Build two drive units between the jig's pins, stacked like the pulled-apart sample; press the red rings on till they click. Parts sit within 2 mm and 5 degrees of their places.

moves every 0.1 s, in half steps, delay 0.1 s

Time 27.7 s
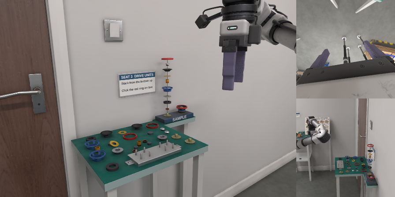C512 R546518367500600500553500585110e597478438

hold
B502502499
B507507495
B514515489
B521523484
B527529480
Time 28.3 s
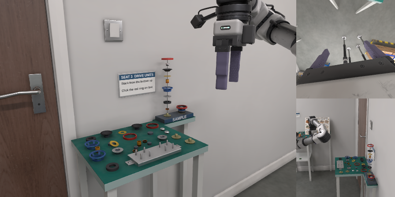C512 R542518368499600500555500584110e595478438

B532533477
B535537474
B537539472
B538540472
B537538473
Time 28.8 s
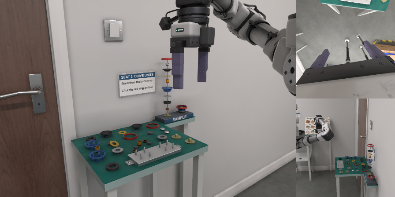C512 R521518372500600500562500578110e581478438

B535536474
B531532476
B526527480
B519521485
B513514490
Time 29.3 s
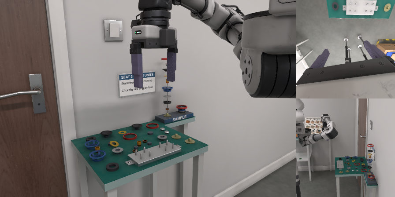C512 R502519378500600500569500573110e568478439

B506507496
hold
hold
hold
hold
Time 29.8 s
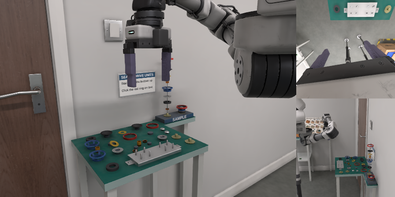C512 R500518379500600500569500572110e565478439

hold
hold
R505508507
R512518520500502500460
R523534537500504500460
R533550554500506500460e572548502
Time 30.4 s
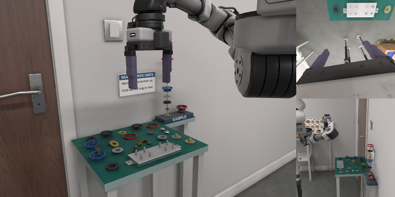C512 R501520381500600500570500572110e567480439

R540562565500506500500e601538488
R544568571500506500460e609538479
R547570573500508500460
R546570575500508500460
R544570575502506501460
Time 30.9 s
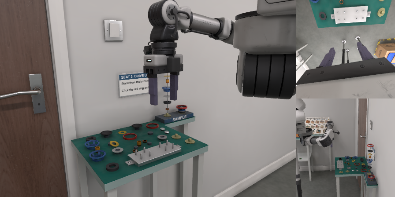C512 R511536398500600499574501567070e591493437

R544570575503506499460
R546570575501508498473
R546570575500508500500
R544570575502508501500
R544570575503508499500
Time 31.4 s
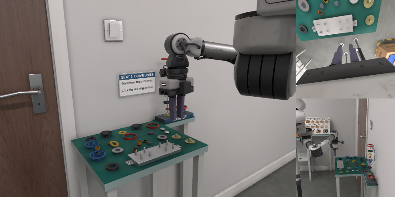C512 R523555418500600499578501562022e612511427

R545570576503508499500
R545570576502508501500
R541564572500506500500
R535556562501506498500
R526540545
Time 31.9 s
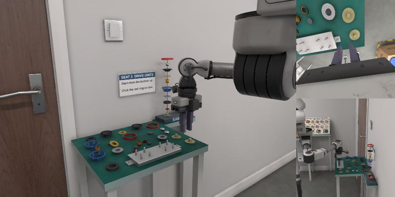C512 R535574437499600499582501557022e622521417

R517526527502504501500
R507512513
hold
hold
hold
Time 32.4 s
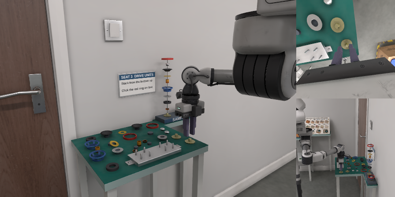C512 R539580444500600500584500554022e624523414

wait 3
R504510500
R507518499
R505524498
R503524499
R502518501e499512497
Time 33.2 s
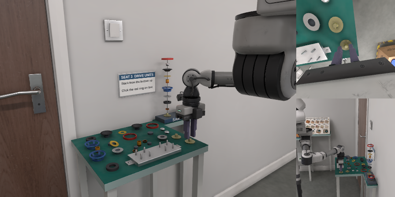C512 R540583444499600500584500554022e625524414

R502510501e499512497
R500506500
R500502500
hold
R500500500500500500488
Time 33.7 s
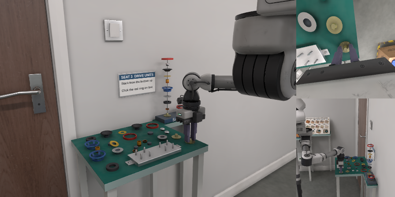C512 R540586444500600500584500554022e625526413

R500500500
hold
hold
hold
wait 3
R496486498
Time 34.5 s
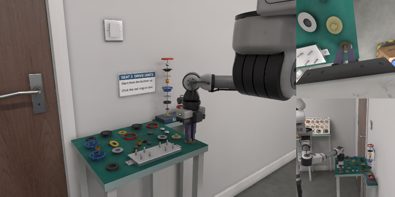C512 R540586444500600500584500554012e625526413

R492470494
R474454481
R452450467
R431464454
R418484445e432500559
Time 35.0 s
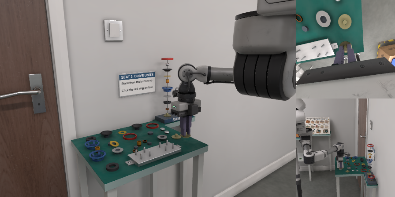C512 R533576439500600500584500554012e622522417

R411496441e421508562
R411500441e413510560
R412500440e406510557
R412500440e398512552
R415500443
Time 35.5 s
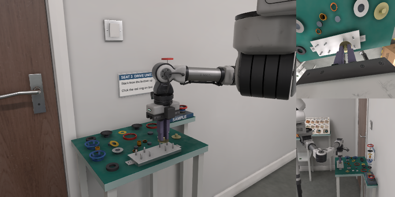C512 R509575423500600500584500554012e601523433

R422500447
R440500459500498500500
R462500473
R483500489
R495500497
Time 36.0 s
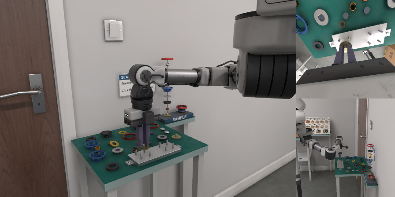C512 R494576413500600500583500555012e579524441

hold
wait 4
R501510503500502500500
R500522504
R501530503
R500528500
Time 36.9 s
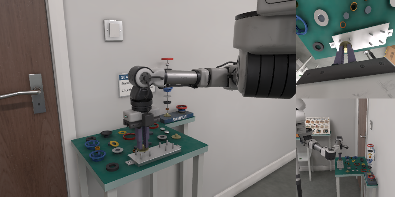C512 R493578413500600500584500554012e579525441

R500522500
R500512500500500500506
R502506501
hold
R500500500
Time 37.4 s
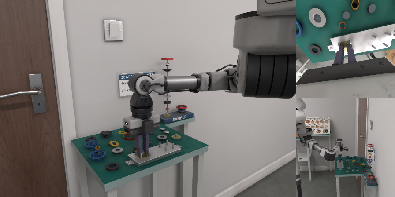C512 R494583413500600500584500554015e579527441

hold
hold
hold
R500486500e500502500
R499472502
R494456511
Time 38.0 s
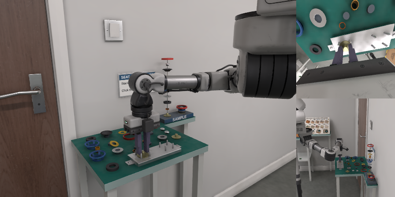C512 R494581413500600500584500554018e579527441

R487452520500500500509
R477478540
R468512551
R472530548
R480530533
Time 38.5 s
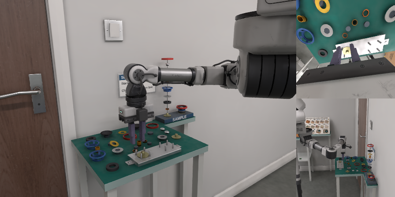C512 R488576422500600500584500554027e576523442

R490520515
hold
hold
hold
hold
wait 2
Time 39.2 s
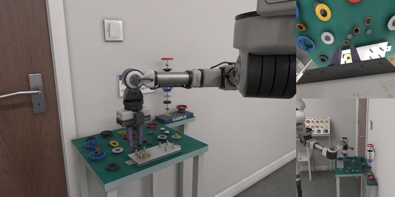C512 R486580425500600500584500554027e575525442

R500512504
R500524509
R500530509e505520496
R501528507
R501522503
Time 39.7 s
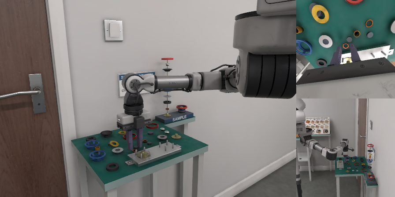C512 R486585426500600500584500554027e575527442

R500514500
hold
R500502500
R500500500500500500488
hold
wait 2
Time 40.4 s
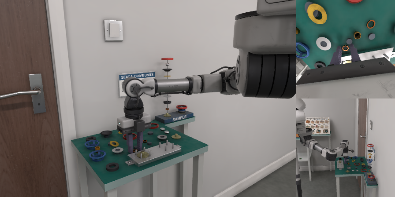C512 R486587427500600500584500554027e575529441

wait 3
R500500500500500500497
hold
hold
R500486500
R502468496
R511448479
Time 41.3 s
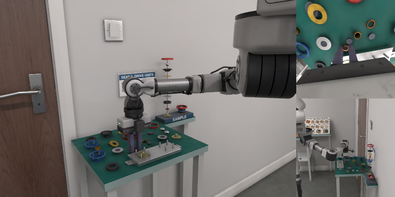C512 R486586427500600500584500554018e575528441

R519440460
R528458447e514490499
R532486440
R524510456
R512522477
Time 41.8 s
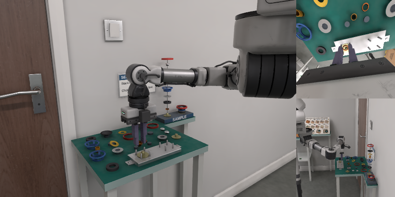C512 R492576416500600500584500554018e578524442

R504518493
R501508498
hold
hold
hold
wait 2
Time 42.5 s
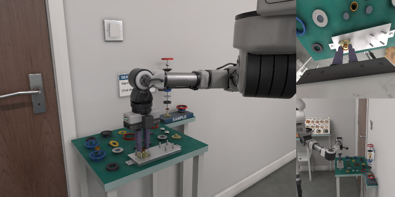C512 R493579413500600500584500554018e579526441

R500512500
R500522500
R500522500
R500514500500500500505
R500508500
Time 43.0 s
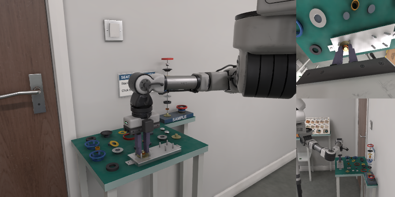C512 R493582413500600500584500554018e579527441

hold
hold
hold
hold
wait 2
R500486500
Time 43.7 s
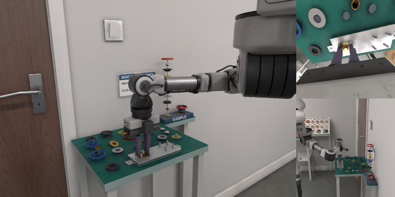C512 R493583413500600500584500554023e579528441

R498472499500500500526
R486460492
R469456481e459490512
R446470469
R429492460
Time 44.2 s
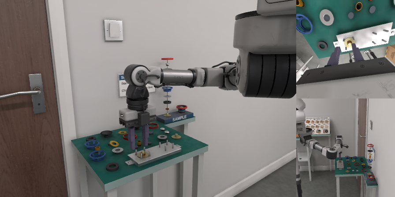C512 R489575411500600500584500554045e575525442

R419514457
R423526457
R443526467
R463520480
R482510491
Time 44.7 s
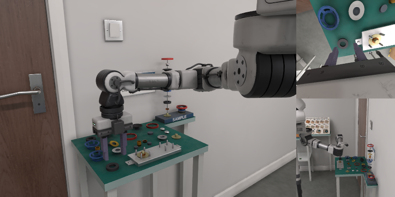C512 R471579401501600500584500554049e551526443

R495504497
hold
hold
hold
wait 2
R500512500
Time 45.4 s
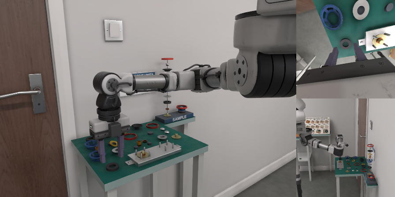C512 R470580400500600500584500554049e548526443

R500524500
R500530500
R501528498e502518496
R501520498e502518496
R500512500
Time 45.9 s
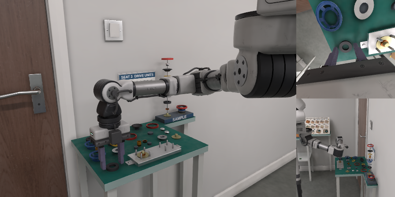C512 R470586400500600500584500554049e549529443

hold
R500502500
R500502500500500500488
hold
R500500500
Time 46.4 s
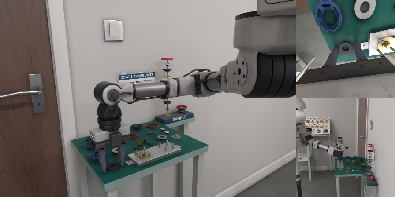C512 R470587400500600500584500554049e549531442

hold
hold
hold
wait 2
R502488501
R505474503
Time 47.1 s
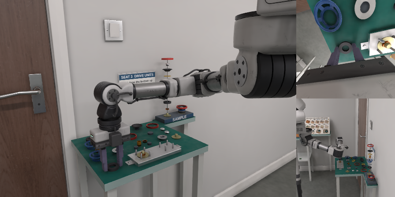C512 R470587400500600500584500554039e549531442

R518456512
R536448522
R559458534
R574476540e591492499
R578494541
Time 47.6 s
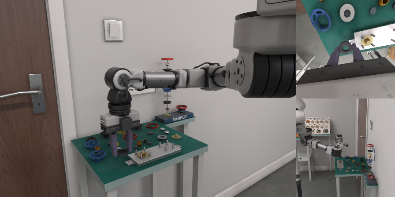C512 R479576405500600500584500554039e558525444

R571506538
R552510530
R533508520
R516504508
hold
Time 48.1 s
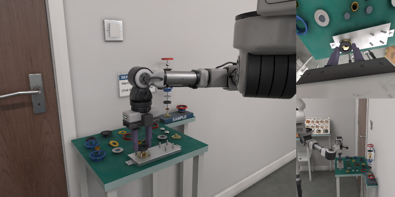C512 R493578413500600500584500554039e578525441

hold
hold
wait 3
R500508500
R500518500
R500522500
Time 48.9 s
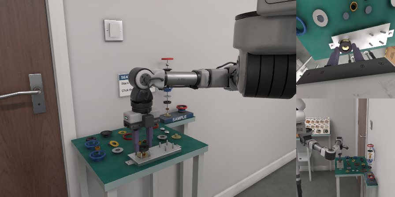C512 R494579413500600500584500554039e579525441

R500520500
R500516500
R500510500500500500506
hold
hold
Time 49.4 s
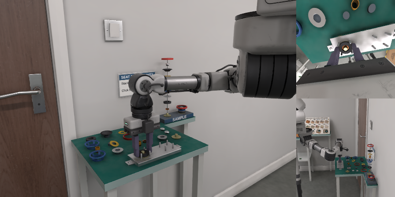C512 R494583413500600500584500554039e579527441

R500500500
hold
hold
R500486500
R497474501e495494502
R488464505e488490505
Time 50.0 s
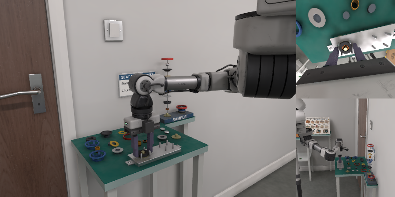C512 R494582413500600500584500554045e579527441

R475462514500500500504
R452476526
R432494538
R421512542
R424522541
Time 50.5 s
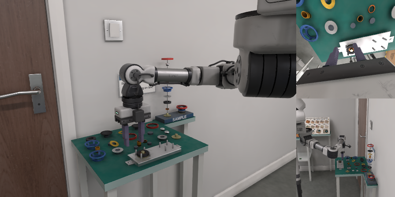C512 R484575418500600500584500554049e570523443

R442522532
R462518520e470512500
R481510510
hold
hold
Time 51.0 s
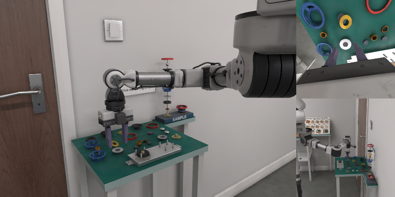C512 R471580425500600499584500554049e559525444

hold
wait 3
R500510500
R501518498
R503522499
R502522501
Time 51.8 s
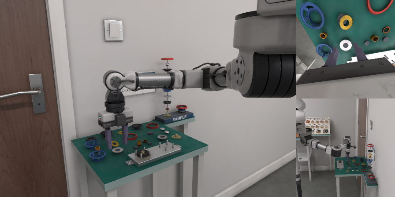C512 R471582425500600500584500554049e559526444

R500518500
R500510500
R500504500
hold
R500500500500500500488
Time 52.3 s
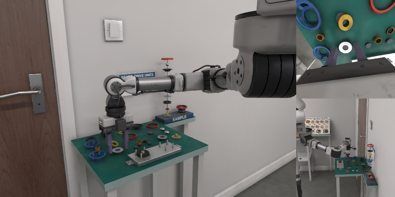C512 R471585425500600500584500554049e559527443

hold
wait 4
R500500500500500500497
hold
hold
R504484497
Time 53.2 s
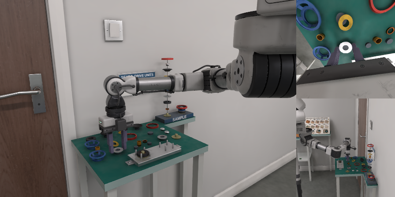C512 R471585425500600500584500554039e559527443

R510466494
R534454482
R560456468e553488499
R581476455e572502493
R587498451
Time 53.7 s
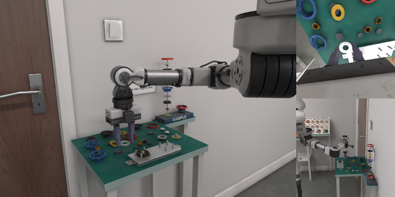C512 R480576420500600500584500554039e565524444

R572510459
R548510474
R523506487
hold
R500500500
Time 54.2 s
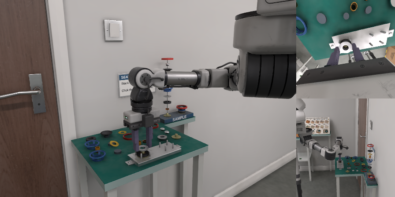C512 R494578413500600500584500554039e579525441

R500500500
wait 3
R500510500
R500518500
R500516500
R500510500500500500506
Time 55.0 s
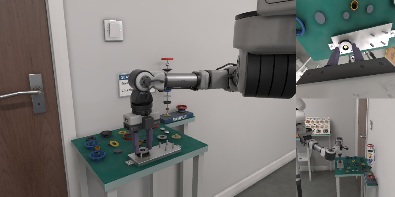C512 R494580413500600500584500554039e579526441

R500506500
hold
hold
hold
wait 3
R499488502
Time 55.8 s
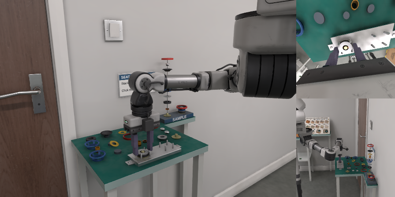C512 R494581413500600500584500554045e579527441

R493476501500500500519
R477464501
R455462503e452488513
R429474505
R413492506
